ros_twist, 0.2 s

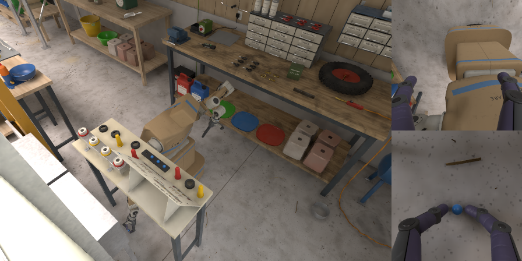R 108 -618 17, 0 -43 -90, -100 1 0, 26, tips 0 -21 146, 0 21 147. L 289 156 701, -27 0 -96, 0 -100 0, 126, tips 0 75 146, 0 -74 147. Base. Camera 932 -832 1962, -42 54 -73, 77 63 2

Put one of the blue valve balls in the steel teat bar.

right_twist: {linear: {x: -0.002, y: 0.001, z: -0.015}, angular: {x: 0.00, y: 0.00, z: 0.00}}
right_gripper: {position: 0.026}
right_thumb: {thumb_x: 0.000, thumb_y: 0.000, thumb_z: 0.000}
right_index: {index_x: 0.000, index_y: 0.000, index_z: 0.000}
left_twist: {linear: {x: -0.001, y: 0.003, z: 0.000}, angular: {x: 0.00, y: 0.00, z: 0.00}}
left_gripper: {position: 0.126}
left_thumb: {thumb_x: 0.000, thumb_y: 0.000, thumb_z: 0.000}
left_index: {index_x: 0.000, index_y: 0.000, index_z: 0.000}
cmd_vel: {linear: {x: 0.000, y: 0.000}, angular: {z: 0.00}}
